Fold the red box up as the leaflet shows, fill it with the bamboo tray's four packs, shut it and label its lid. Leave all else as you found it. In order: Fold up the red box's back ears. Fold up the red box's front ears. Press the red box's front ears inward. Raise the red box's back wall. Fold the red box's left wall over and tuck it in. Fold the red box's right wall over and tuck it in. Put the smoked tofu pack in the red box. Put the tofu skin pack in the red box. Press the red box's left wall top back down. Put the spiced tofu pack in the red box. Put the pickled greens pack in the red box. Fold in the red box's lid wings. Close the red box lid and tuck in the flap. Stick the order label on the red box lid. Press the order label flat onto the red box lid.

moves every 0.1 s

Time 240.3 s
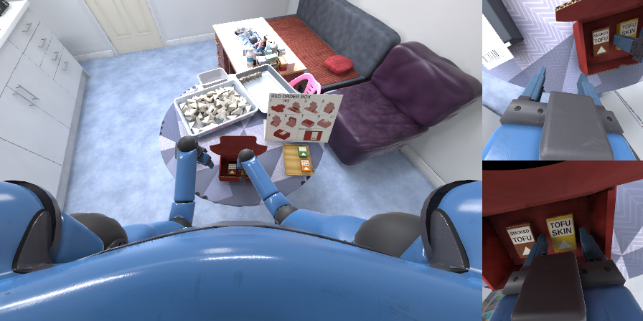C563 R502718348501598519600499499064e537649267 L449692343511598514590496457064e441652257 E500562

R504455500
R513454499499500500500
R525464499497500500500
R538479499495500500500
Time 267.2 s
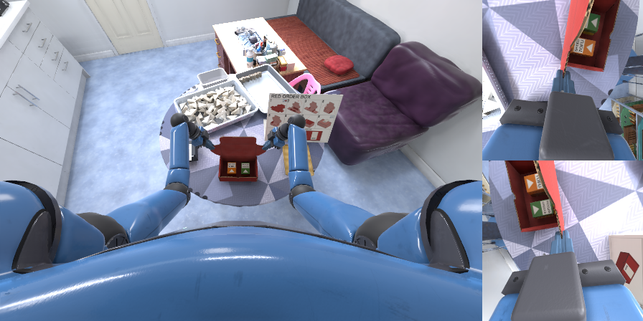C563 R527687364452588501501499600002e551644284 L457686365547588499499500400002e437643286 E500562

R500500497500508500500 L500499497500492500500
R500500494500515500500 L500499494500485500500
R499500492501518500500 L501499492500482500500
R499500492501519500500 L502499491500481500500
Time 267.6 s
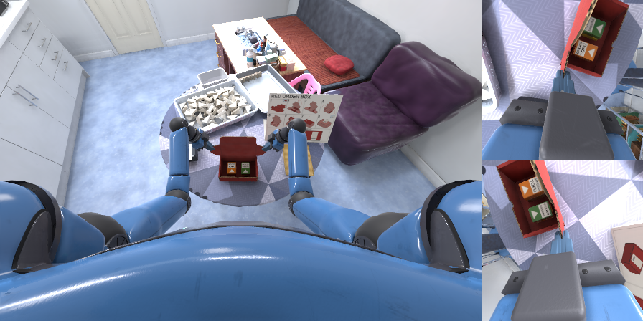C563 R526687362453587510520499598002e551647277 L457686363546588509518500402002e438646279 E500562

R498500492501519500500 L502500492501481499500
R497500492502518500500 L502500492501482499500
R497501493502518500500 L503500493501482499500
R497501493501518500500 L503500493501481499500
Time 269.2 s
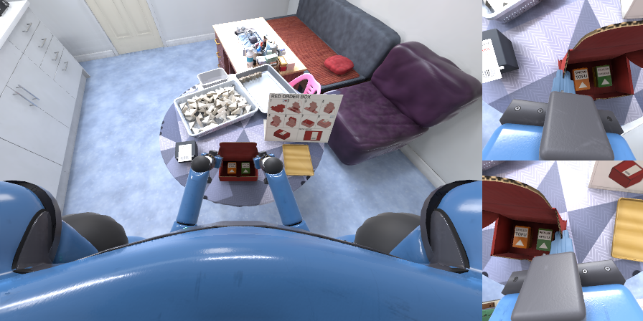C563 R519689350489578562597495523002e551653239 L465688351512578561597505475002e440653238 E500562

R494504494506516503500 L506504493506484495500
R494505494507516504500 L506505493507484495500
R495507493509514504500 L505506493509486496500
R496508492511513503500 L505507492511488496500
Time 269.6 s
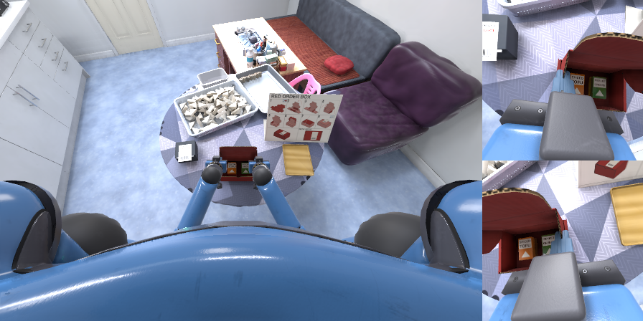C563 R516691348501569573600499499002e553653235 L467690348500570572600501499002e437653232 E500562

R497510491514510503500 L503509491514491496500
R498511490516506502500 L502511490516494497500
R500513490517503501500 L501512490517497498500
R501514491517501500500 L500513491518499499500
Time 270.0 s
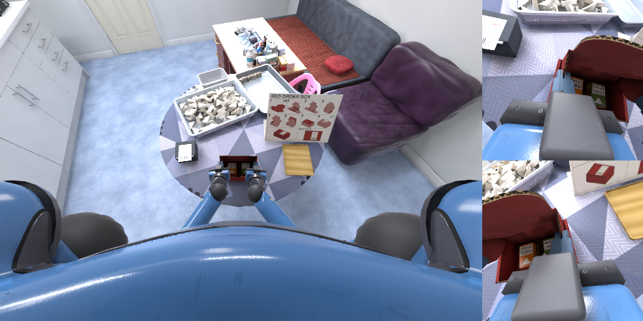C563 R515695344507549587599505490002e559652230 L468695345495550586600495508002e431651226 E500562

R501514493517500500500 L499514492517500499500
R500514494516500500500 L499514493516500499500
R500509496510501500500 L500509495511500499500
hold
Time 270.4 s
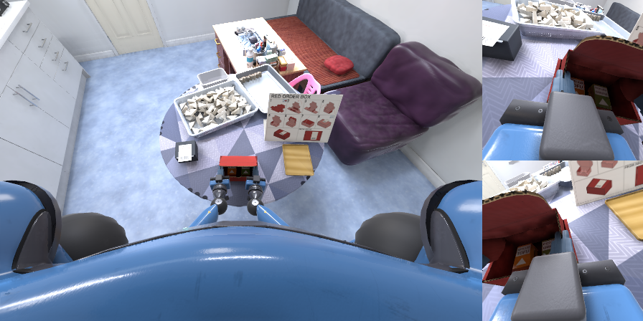C563 R515700341507528596599507491002e560652231 L468700342496529596600493506002e429651226 E500562

R500500500500500500500 L500501500
hold
hold
R500500501
hold
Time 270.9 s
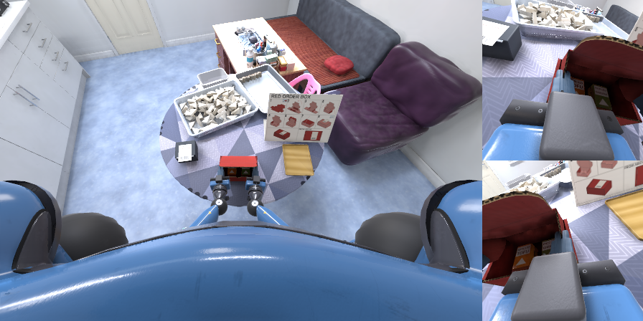C563 R515700341506528596599507492002e560652231 L468700342496529596600492506002e429651226 E500562

R500500501499501500518
hold
hold
hold
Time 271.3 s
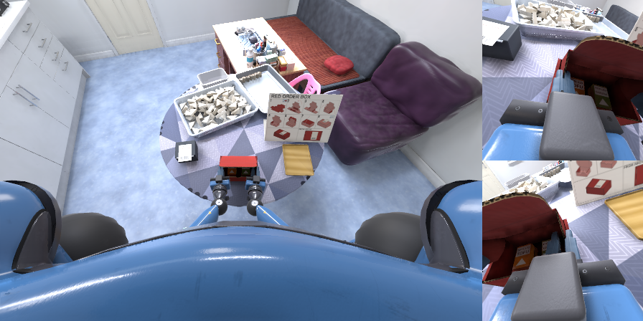C563 R515700341507528596599507491014e560652231 L469700342496529596600492506002e429651226 E500562

hold
hold
R500498493
R499492476
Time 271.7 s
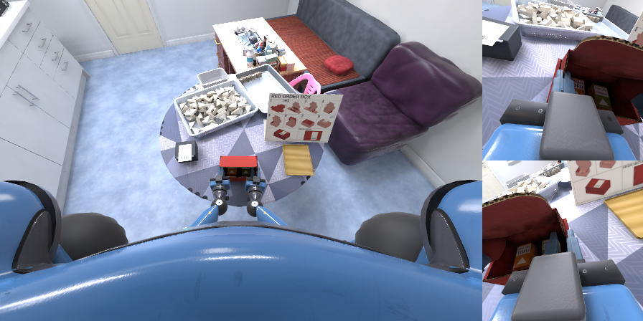C563 R515700339507528596599507491020e561652230 L469700342496529596600493506002e429651226 E500562

R498490468
R500494481
hold
R500500501
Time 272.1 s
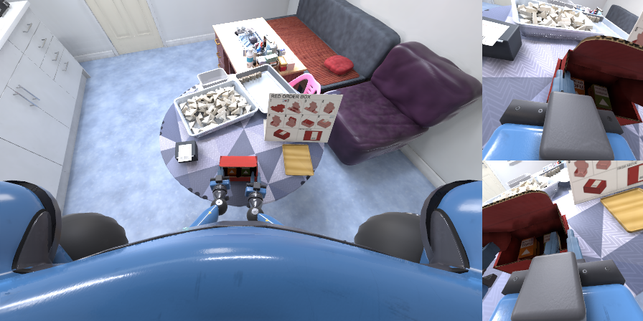C563 R515697332507529596599507491020e567650228 L468700342496529596600493506002e429651226 E500562

hold
R499498498498499499480
R499492494491498498500
R498486490485498498500
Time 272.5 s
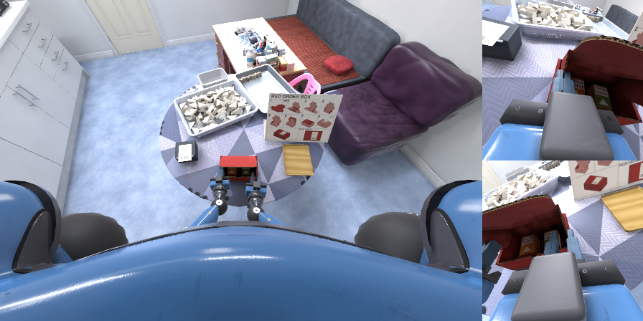C563 R514696331506534594600505492020e569650227 L468700342496529596600493506002e429651226 E500562

R498484488483497498500
R497484488483496498500
R496484490483497499500
R495483492483498499500
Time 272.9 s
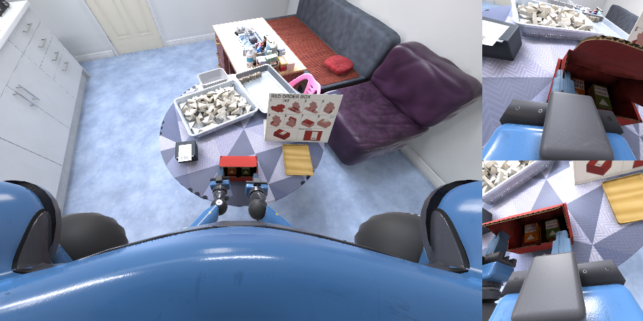C563 R513688325503560580600501496000e570649224 L468700342496529596600493506002e429651226 E500562

R494482493483498499500
R492481495482498499500
R490480498482499499500
R488479501483500500500
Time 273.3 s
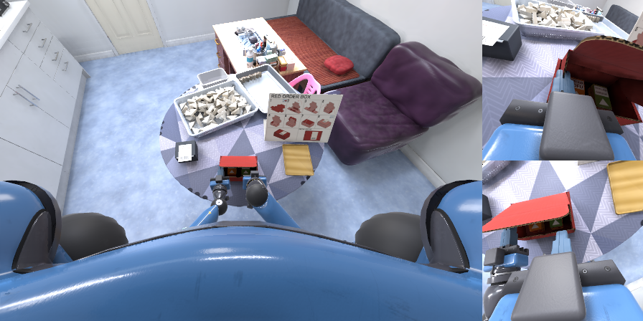C563 R509679323502578562600499499000e563651229 L468700342496529596600493506002e429651226 E500562

R488480504483500500500
R488484509482500500500
R488490518482500500500
R490497521485500500500
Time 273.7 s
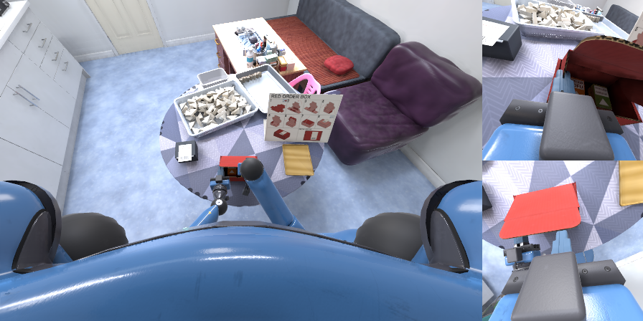C563 R504673328501592540600500500000e548653244 L468700342496529596600493506002e429651226 E500562

R495505512492500499500
R499510502
R500511495502501500500
R500514493506501501500
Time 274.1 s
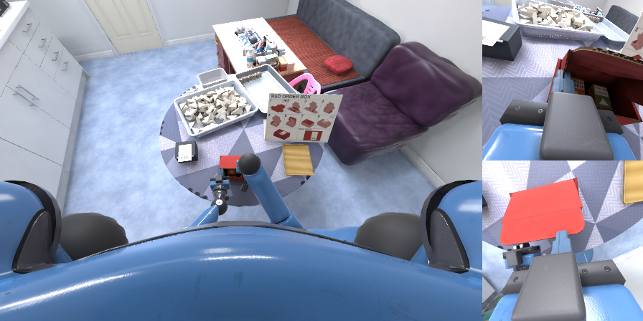C563 R503677329501593538600499499000e545653248 L468700342496528596599493507002e429651226 E500562

R500517494509500500500
R500519495512500500500
R500520497515500500500
R500520499518500500500 L501500499499501500500
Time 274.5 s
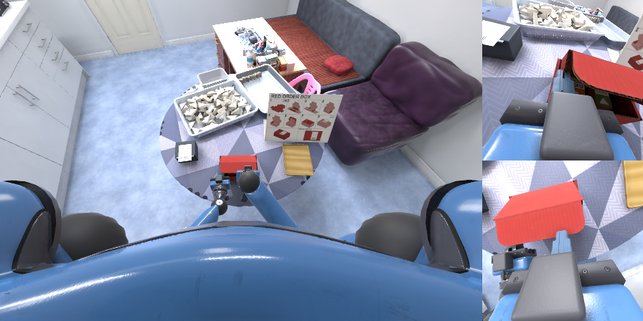C563 R503685327502584555600499499000e554653238 L468700342495528596599493507002e429651226 E500562

R500519501519500500500
R499516501516500500500
hold
R499503500502499500500
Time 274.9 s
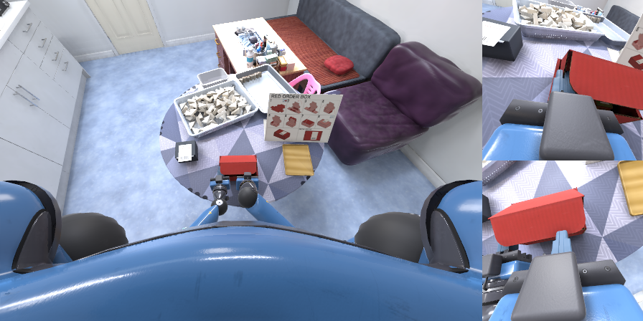C563 R503690327502572569600499498000e561652233 L468700342495528596600493507002e429651226 E500562

hold
hold
R501494502497498500500 L501500500499501499518
R501489503495496500500
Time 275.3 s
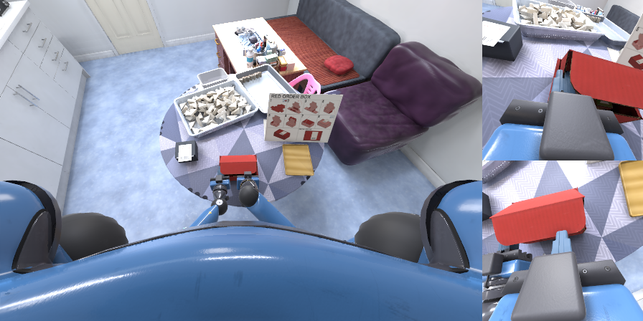C563 R503689327501574568600499500000e560652232 L468700342495529596600493507002e429651226 E500562

R501491503 L501500500499500499500
R500496502499499500500 L501500500500499499500
L500500500500498500500
R500499501 L499500499499498500500
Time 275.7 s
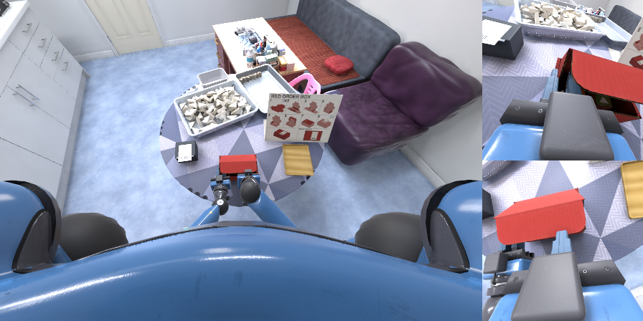C563 R503686327499576565600499503000e559652233 L468700342493529595599493509020e429651227 E500562

L500498494494501501500
R500500500 L500497487488504503500
L499497483486505503500
L497496483486505502500
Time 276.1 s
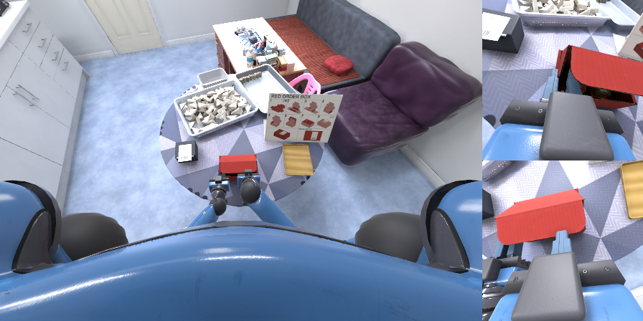C563 R503686327499575566600499503000e560652233 L468699336497545589600497505020e426649222 E500562

L486496487486504499500
L473496492487502495500
L468496495489501493500
L468495497491501492500
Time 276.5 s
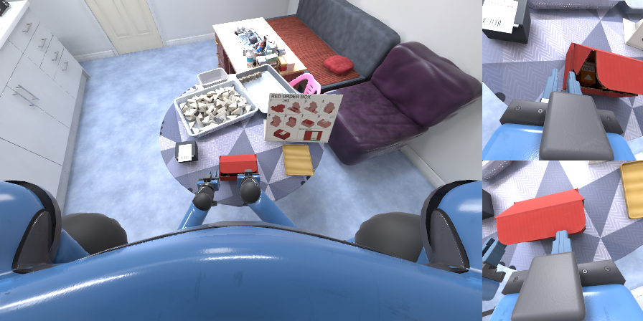C563 R503686327499575566600499503000e560652233 L457697332504561579600490503020e429647212 E500562

L475495499494501494500
L488497500497501497500
hold
hold
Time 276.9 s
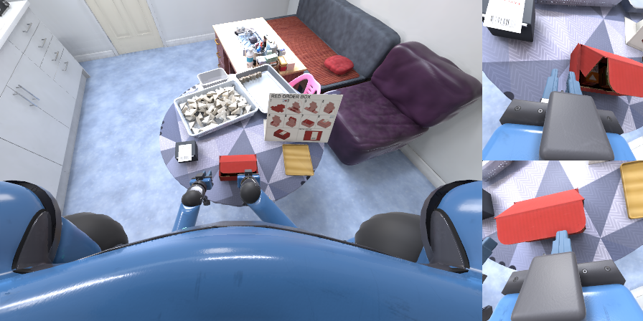C563 R503686327499575566600499503000e560652233 L452696332507564577599486502020e436646209 E500562

hold
hold
L497498508494501495540
L494495516488502491540
L493493520487503489540
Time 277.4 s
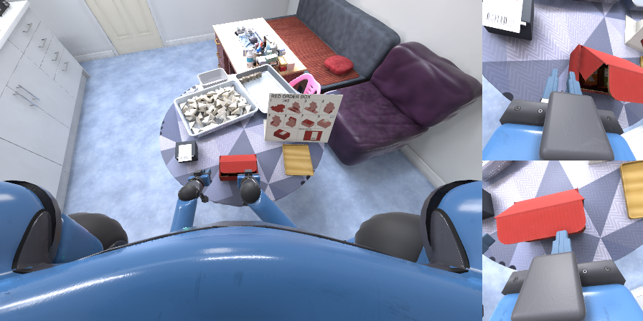C563 R503686328499575566600499503000e560652233 L450695336513569571598480502020e440649215 E500562

L494493520486504489540
L494493520486504489540
L496493519486504489528
L501495519486505490500
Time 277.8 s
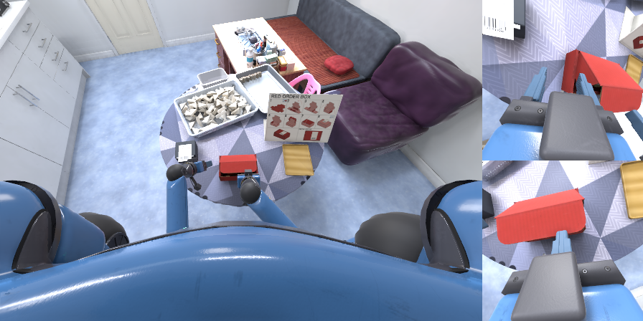C563 R503686327499575566600499503000e560652233 L448692344529579554593464502060e443653233 E500562

L506497521485506492500
L512499521485507493500
L517500521485507494500
L520501521485508494500
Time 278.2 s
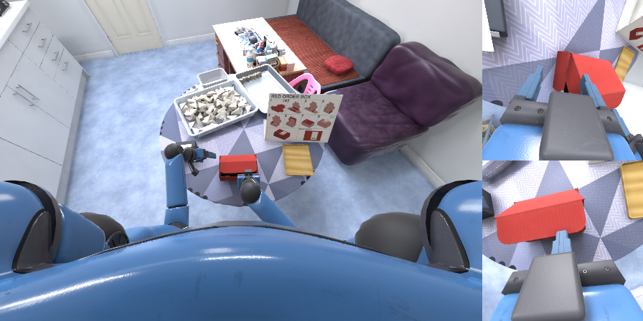C563 R503686327499576566600499503000e560652233 L452692352542584535589455503075e439652256 E500562

L522501521485508494500
L529504518486507495500
L535509512489506496500
L534520501494503499500
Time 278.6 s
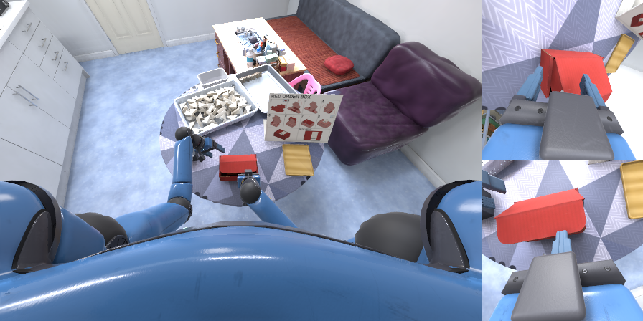C563 R503686327499576566600499503000e560652232 L466694361552585509585448503075e440648275 E500562

L526529492
L514524492500500501500
L504513497
L500506500
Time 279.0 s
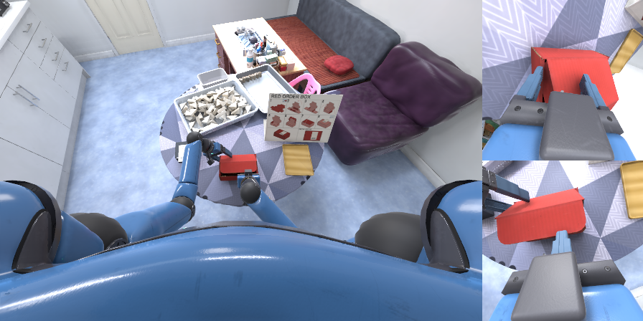C563 R503686327499575566600499503000e559652233 L473703359551586507586449504074e442648275 E500562

hold
L500505499
hold
R500501502
R499507503502500500500
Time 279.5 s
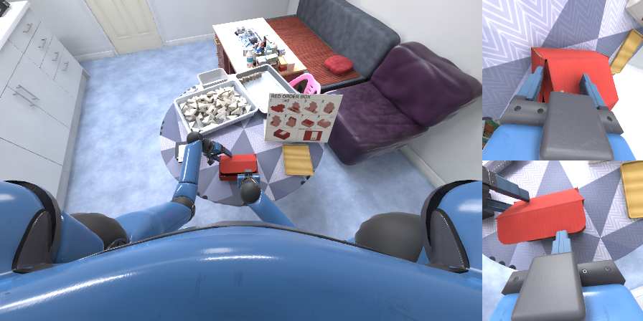C563 R503686327499575566600499503000e559652233 L473703359551586507586449504074e442648275 E500562

R498513505504499500500 L500506499500500501500
R498515506504498501500 L500507499
R497516507504498501500
R497519511503499500500 L500507499500500501500
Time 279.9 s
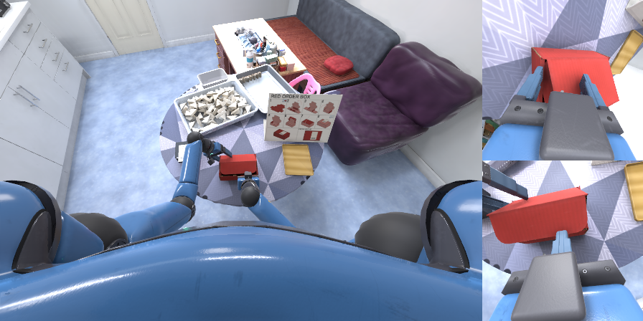C562 R503693329497571570600499505000e561652232 L473703360550586508586450504074e441648276 E500562

R498521514502500500500 L500508499500500502500
R498518516499500500500 L500508499500501502500
R498513516495500500500 L500508499500501503500
R498509515493500500500 L501508499500501503500
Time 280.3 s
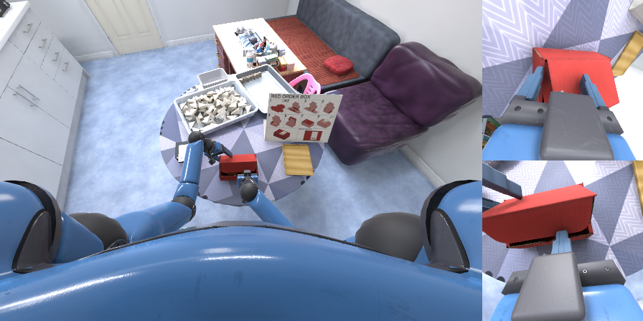C563 R502700335498574567600499505000e557653235 L473703359547588508588453505075e442648276 E500562

R499506514492500500500 L500508499500501503500
R499504512492500500500 L500508499500501503500
R499502510493500500500 L500508499501501503500
R499501506496500500500
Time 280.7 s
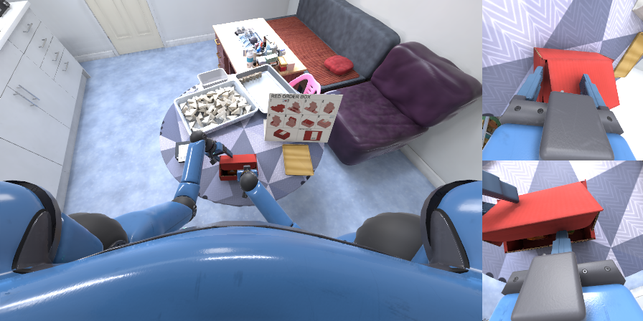C563 R502701339498581559600499505000e552653240 L473703359544589508589455505074e443648276 E500562

hold
hold
R500503499495500500500 L501509499500501505500
R500507495490500499500 L502511499500501510500
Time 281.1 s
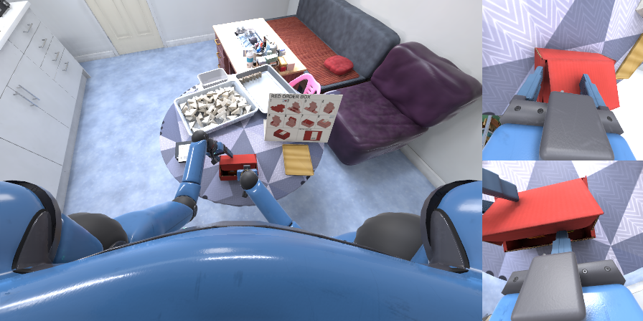C562 R502702338498584554600499505000e551653241 L473704360539592507592460505074e443648276 E500562

R500509496488500499500 L502511499500501511500
R500508497489500499500 L501511499500501511500
R500505497491500500500 L501512499499500511500
R502501495492500500500 L501512499499500511500
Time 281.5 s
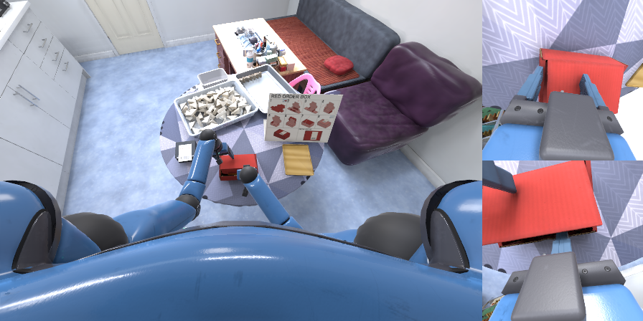C563 R502705335499591541600499505000e548653245 L474705360524597507597475505074e446647277 E500562

R509497487 L501512499499500510500
R516493482498500500500 L501511499500500509500
R527490494496500500500 L501511499500500508500
R535487512492500499500 L501511499500500508500
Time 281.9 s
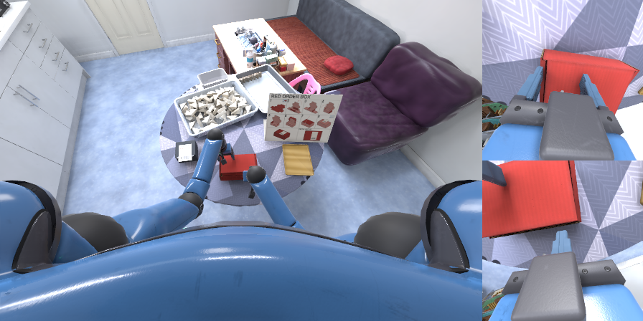C562 R511701331499594535600499505000e551653241 L474707360511599506599489504074e449646279 E500562

R538486522491500499500 L500511499500500507500
R539486523491500499500 L500510499499499507500
R539486523491500499500 L500510499499499507500
R536486521491500499500 L500510499500499506500
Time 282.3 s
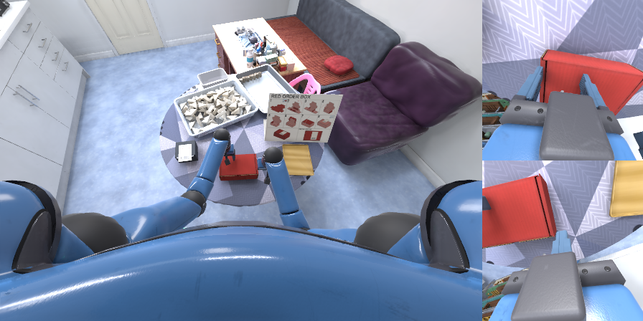C563 R528695340499597522600499506000e547653249 L474708359500600505600500505074e452645280 E500562

R522491513494500499500
R507497505
hold
R500501501500501500500 L500508499500500500500
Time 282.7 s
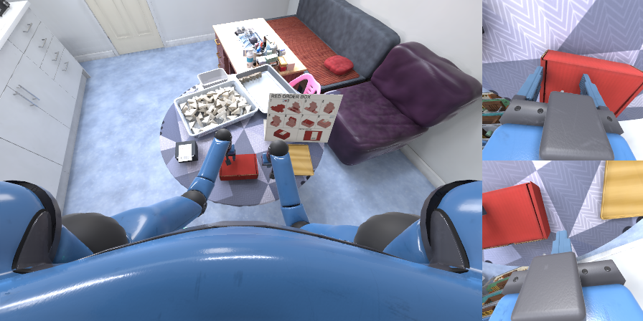C563 R532693342500598519600499506000e547653255 L474708359498600505600502505074e452645280 E500562

hold
R500501501500500500530 L500506499500500500460
R500500502 L500494499500500500460
R501500503500499500500 L499481498500499499460
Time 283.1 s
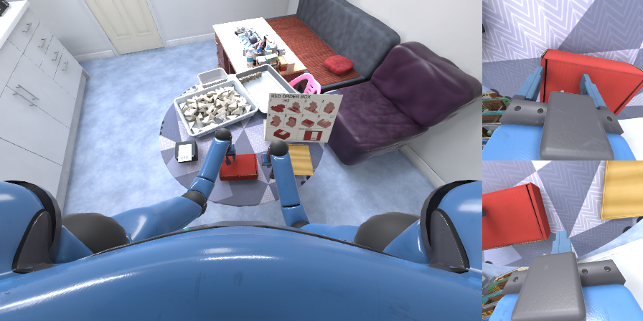C563 R532693342500598519600499506003e547653254 L474706358498600505600502505075e452645279 E500562

L493479495499499492500
L487487489497498485500
L486493487497497482468
L487494488498497481500
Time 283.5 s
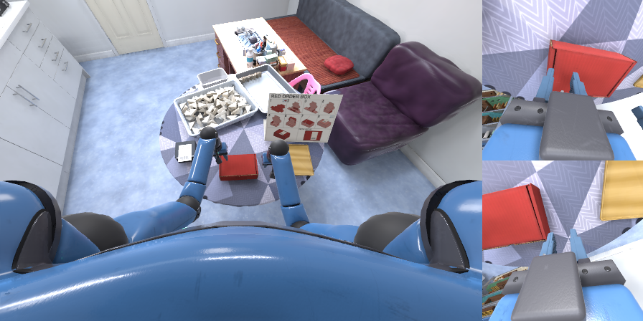C563 R532693342500598519600499506030e547653254 L470700354520598502598480508034e447648275 E500562

L488494491499496481500
L489495492500495482500
L490496492502494482500
R500500500 L490495493503493483500
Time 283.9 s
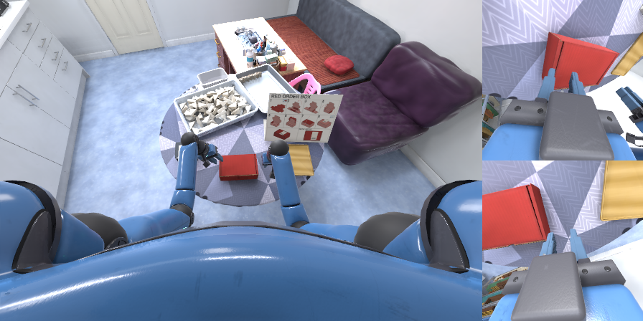C563 R532694342500598519600499506030e547653254 L465698350546589506587454515030e441650268 E500562

L489496494503493483500
L489497496505492484500
L488498497506491485500
L487498498506490485500
